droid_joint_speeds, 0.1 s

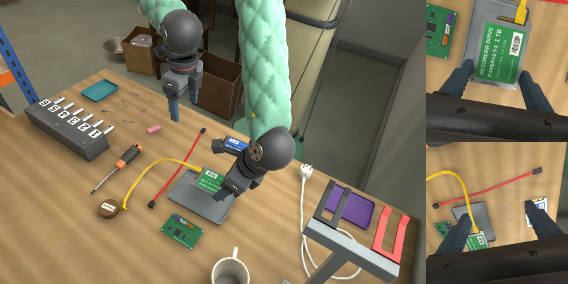R joints 69 17 -83 85 69 -89 147, 805 77 191, 0 -1 -100, -98 -18 0, 80. L joints 96 -16 143 79 91 60 36, 870 275 87, 8 -41 -91, -98 -19 0, 69. Torso joints 875. Camera 1209 485 660, -55 -42 -72, -64 77 4

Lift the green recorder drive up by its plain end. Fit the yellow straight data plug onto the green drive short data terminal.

[0.01, 0.02, 0.01, 0.01, 0.01, -0.01, -0.01, 0.28, -0.18, -0.01, -0.11, -0.16, 0.11, 0.03, 0.04, 0.50, -0.002]
